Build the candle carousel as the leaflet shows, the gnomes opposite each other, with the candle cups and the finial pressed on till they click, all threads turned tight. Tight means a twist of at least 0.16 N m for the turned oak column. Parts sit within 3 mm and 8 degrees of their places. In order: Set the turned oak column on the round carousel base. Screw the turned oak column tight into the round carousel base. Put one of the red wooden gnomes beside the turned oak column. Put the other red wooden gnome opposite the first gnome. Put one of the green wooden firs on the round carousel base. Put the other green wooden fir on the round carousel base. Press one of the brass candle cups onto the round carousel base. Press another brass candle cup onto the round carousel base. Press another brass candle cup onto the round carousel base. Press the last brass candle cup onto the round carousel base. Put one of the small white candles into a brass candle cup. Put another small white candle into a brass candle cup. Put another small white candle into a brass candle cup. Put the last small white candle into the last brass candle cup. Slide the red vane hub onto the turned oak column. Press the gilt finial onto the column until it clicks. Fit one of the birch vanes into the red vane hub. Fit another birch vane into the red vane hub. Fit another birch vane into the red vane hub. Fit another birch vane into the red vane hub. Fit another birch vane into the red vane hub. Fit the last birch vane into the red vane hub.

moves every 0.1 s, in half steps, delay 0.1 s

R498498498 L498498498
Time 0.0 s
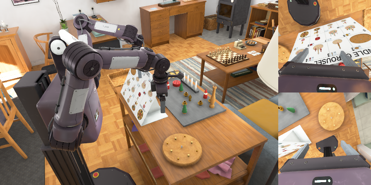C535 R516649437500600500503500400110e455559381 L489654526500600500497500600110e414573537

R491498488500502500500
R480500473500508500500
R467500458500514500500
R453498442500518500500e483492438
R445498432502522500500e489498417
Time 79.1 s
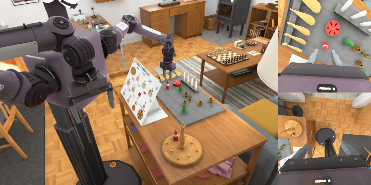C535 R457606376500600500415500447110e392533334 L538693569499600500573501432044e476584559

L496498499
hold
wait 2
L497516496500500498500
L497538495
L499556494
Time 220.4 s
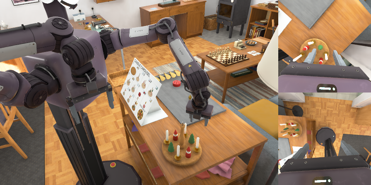C535 R456606375500600500415500447110e392533334 L561675431511598519585500448065e526572474

L519516602496534503500e502506600
L519516600496534503500e496522607
L519518602496536503500e489534604
L519518602496536503500e479538604
L519518602498534502500e474534591
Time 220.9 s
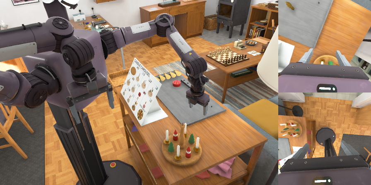C535 R457606375500600500415500447110e392533334 L567680459514598511563500422078e526575505

L519516602499534504500e470528580
L519516602499536504500e468522570
L513518601499536504500
L509516600496536503500e463516559
L501516602498536502500e460516555
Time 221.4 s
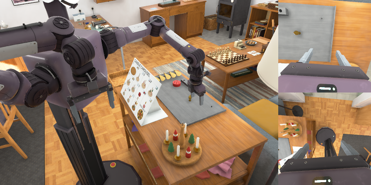C535 R457606376500600500415500447110e392532334 L572685488512599505533500406078e517582528

L493516604501536504500
L489516602499536504500
L482516600499536504500
L476516601501536504500
L474516601501536504500
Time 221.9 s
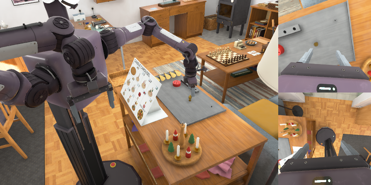C535 R457606376500600500415500447110e392533334 L570691517509600500499500400078e505585542

L474516601501536504500
L474516601501536504500
L474516601501536504500
L476516601503534504500
L476516601503534504500
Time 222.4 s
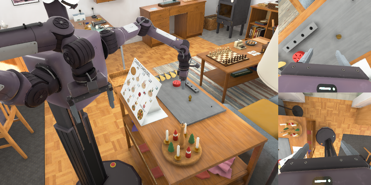C535 R457606376500600500415500447110e392533334 L564696546505600498465500406078e497587549

L475516603503536504500
L476514599503534504500
L478512590502532502500
L483510573502526502500
L485506554502520502500e514520489
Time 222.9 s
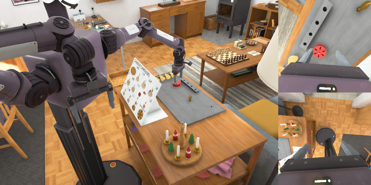C535 R457606376500600500415500447110e392533334 L558701573501600499437500422078e498589548

L490502533502512500500e505520495
L493500514e504510497
Le504502497
L498498498500500500500
hold
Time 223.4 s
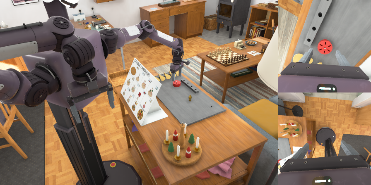C535 R457606376500600500415500447110e392533334 L557702579500600500432500427078e499591546

hold
L498516498
L497536496502500500500
L497546496
L500546498
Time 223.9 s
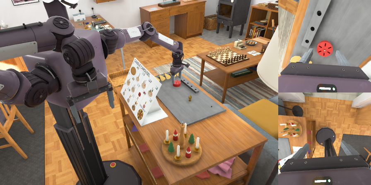C535 R457606376500600500415500447110e392533334 L557707579500600500431500427078e501594545

L497534496500500500500
L498520498
L496508501
L496500499
hold
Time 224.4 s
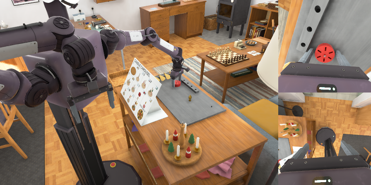C535 R457606376500600500415500447110e392533334 L557715579500600500431500427078e504600541

L498498498500500500460
L498498498500500500460
L498498498500500500460
hold
L496496499500500500460
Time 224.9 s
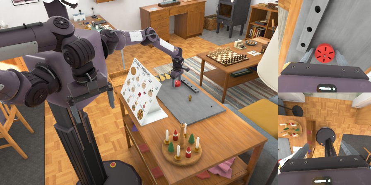C535 R457606376500600500415500447110e392533334 L557715579500600500431500427066e504600541

L496496499500500500460
L498496498500500500490
L498498498500500500490
L498498498500500500490
hold
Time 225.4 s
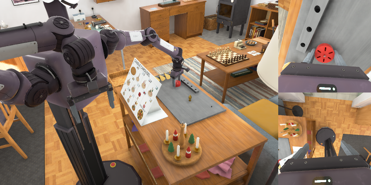C535 R457606376500600500415500447110e392533334 L557715578499600500431500427061e504600540

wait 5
L497494496
L497494495
hold
hold
L498480498
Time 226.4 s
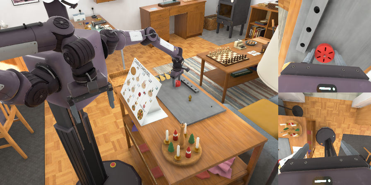C535 R457606376500600500415500447110e392533334 L557715578499600500431500427061e504600541

L497462495
L494448479
L488442453500504500500
L485446426
L482454406500504500500
